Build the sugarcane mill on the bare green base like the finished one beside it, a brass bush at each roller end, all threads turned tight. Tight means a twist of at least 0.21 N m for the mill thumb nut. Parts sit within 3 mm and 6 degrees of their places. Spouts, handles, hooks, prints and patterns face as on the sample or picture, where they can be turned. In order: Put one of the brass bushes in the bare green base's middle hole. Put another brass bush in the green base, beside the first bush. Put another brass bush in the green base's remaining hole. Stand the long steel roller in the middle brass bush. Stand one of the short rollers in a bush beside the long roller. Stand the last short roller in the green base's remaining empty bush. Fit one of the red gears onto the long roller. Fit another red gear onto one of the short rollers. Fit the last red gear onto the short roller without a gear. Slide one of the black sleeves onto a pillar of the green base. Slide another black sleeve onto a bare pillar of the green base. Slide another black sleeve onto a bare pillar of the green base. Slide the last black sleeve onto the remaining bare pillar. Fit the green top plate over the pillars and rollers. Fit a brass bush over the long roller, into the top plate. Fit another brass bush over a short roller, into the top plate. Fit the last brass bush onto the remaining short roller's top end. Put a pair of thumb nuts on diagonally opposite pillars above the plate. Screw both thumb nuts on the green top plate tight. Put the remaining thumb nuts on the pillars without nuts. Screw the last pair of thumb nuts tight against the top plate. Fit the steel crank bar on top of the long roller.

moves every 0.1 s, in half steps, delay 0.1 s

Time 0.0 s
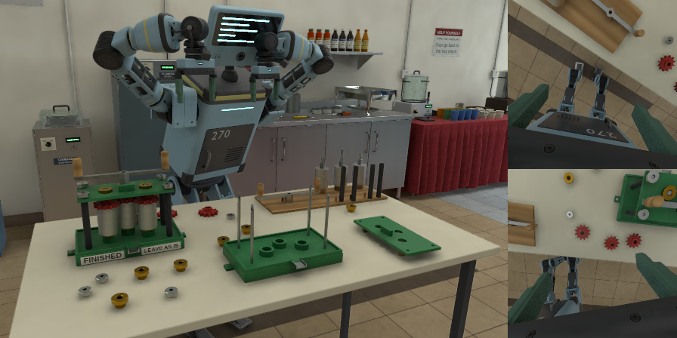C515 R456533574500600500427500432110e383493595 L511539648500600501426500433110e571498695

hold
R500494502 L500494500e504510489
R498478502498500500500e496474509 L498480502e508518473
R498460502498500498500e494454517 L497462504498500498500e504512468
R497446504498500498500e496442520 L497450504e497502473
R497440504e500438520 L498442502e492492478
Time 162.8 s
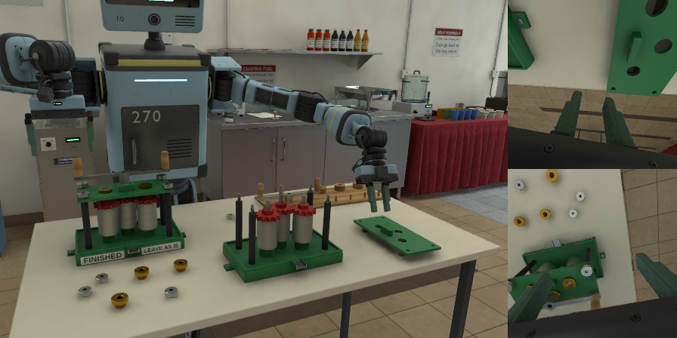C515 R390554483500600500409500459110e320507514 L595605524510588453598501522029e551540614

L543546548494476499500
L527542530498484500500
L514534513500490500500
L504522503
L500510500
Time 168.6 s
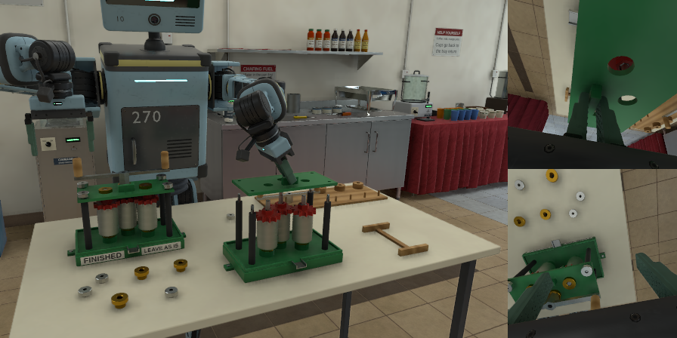C515 R390554483500600500409500459110e320507514 L524574499546587519462500593012e513525564

L500508500
L498520502502498500500
L498526502
L498524502
L498518500
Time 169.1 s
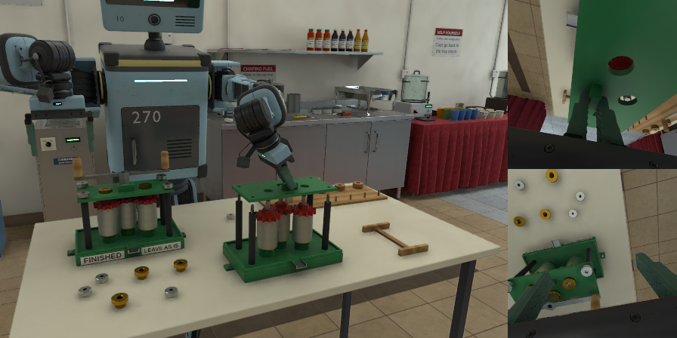C515 R390554483500600500409500459110e320507514 L525579499546587520461500592012e512528564

L498514500
L498510502
L500504502
hold
hold
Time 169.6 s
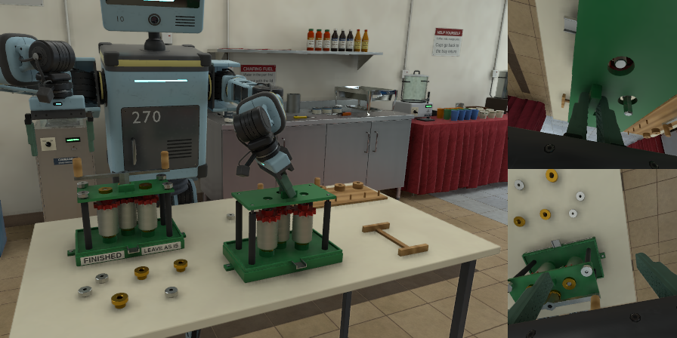C515 R390554483500600500409500459110e320507514 L525583498546587520461500592012e511530564

hold
hold
L498500502502500498500
L498502502
L498504500
L500506500
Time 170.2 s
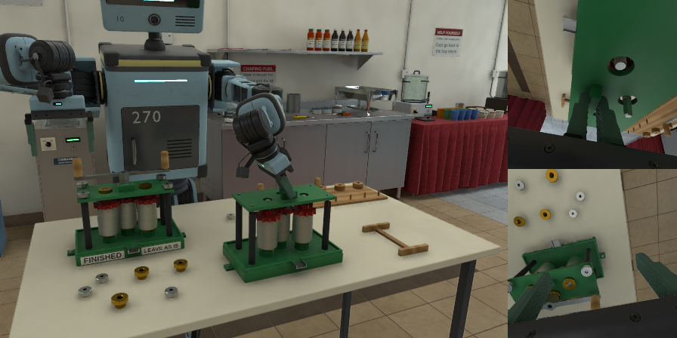C515 R390554483500600500409500459110e320507514 L524584498546586520461499592012e510530564

L500510502
L500512502
hold
hold
hold
